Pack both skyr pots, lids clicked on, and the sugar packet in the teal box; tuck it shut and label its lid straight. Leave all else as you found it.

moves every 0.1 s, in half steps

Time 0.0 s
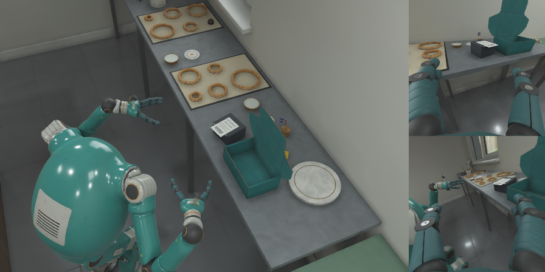C549 R493843489496510599598520502126t500425646i512574647m488574647e456901425 L452860604599514498497502400126t500575645i512426647m488426647e346910608

hold
R500496500 L500494500e496492506
R500484500e513496511 L500482500e487472513
R498470498e521486517 L500468498e481452517
R500458498502500498500e523476517 L500454500502500498500e479436517
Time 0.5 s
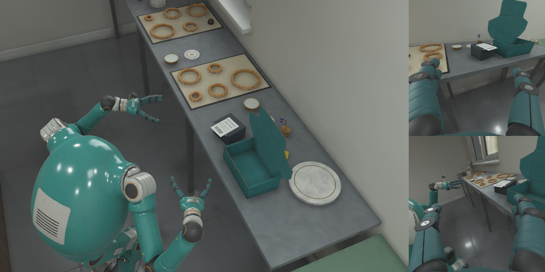C549 R493838488496510599598520502126t500425646i512574647m488574647e458899427 L452855604599514498497503400126t500575645i512426647m488426647e344904610

R500448498e525464511 L500444500e483430519
R498448500e524462507 L498446498e487434513
R498454500e518464509 L498450498e488440505
R500456500e516464509 L500454500500500500500e486440501
R500456498e513464511 L500454500502500500500e486440499
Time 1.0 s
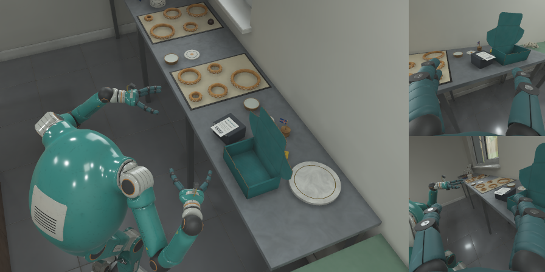C549 R492825488496509600598519502126t500425646i512574647m488574647e464889430 L452840604599513498497504400126t500575645i512426647m488426647e340887613

R500458498500500500500e509466511 L500456500e482442495
R500458500e509464513 L500456498e480440493
R500456500e511464513 L500456498e478436493
R500458500500500500500e511464513 L498458500500500500500e476436491
R500464502e511466513 L500466502e477440487
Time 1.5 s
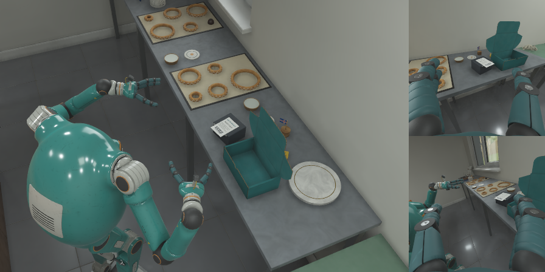C549 R492813488496508600598519502126t500425646i512574647m488574647e468879433 L451829604599513498497504400126t500575645i512426647m488426647e336870612

R500470504498500500500e507470514 L502476502498500500500e475442483
R502484504496500502500e505478516 L502492502496500502500e475454483
R504498504 L502508502e483478489
L502512502498500502500
L500502502
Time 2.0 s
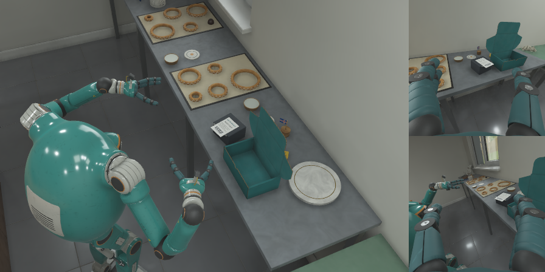C549 R493811489496510599598520502126t500425646i512574647m488574647e469875436 L452829604599514498497502400126t500575645i512426647m488426647e331861608

hold
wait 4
R500500500
hold
hold
B501500499
